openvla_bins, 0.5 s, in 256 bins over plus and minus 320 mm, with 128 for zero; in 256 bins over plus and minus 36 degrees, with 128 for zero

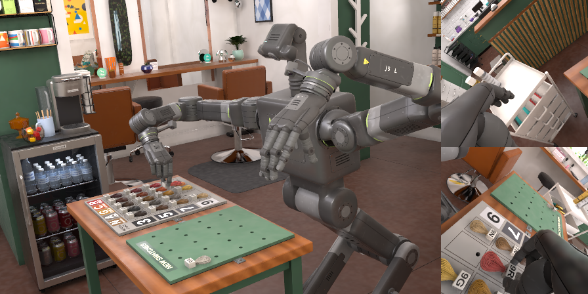R -182 117 1615, 8 97 25, 52 17 -83, 10, tips 15 29 124, 15 62 126, 6 45 63, -10 42 56, -22 42 51. L 133 33 930, 8 96 26, 84 -20 50, 96, tips 15 12 123, 21 -106 124, 4 -106 125, -13 -107 122, -28 -104 102. Base. Camera 1430, -8 -96 -26

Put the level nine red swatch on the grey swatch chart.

120 118 176 128 128 128 0 128 128 128 128 128 128 128 128 128 128 128 128 128 128 128 128 128 128 128 128 128 255 128 128 128 128 128 128 128 128 128 128 128 128 128 128 128 128 128 128
